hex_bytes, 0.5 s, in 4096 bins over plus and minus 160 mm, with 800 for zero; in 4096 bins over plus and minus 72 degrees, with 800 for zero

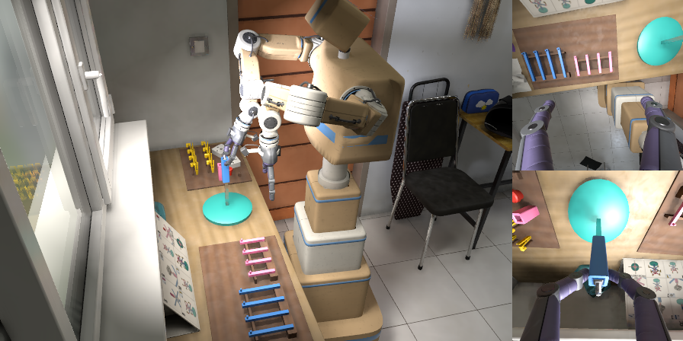R -125 925 1422, -42 90 -12, 26 -1 -97, 22, tips 0 -19 146, 0 20 147. L 35 826 1136, 0 100 0, -13 0 99, 126, tips 0 75 146, 0 -74 147. Base. Camera 1177, 0 57 82, 100 1 0

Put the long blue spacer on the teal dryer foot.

9C57F5B9B800800800F0E800800800800800800800800800800800800000800800800800800800800800800
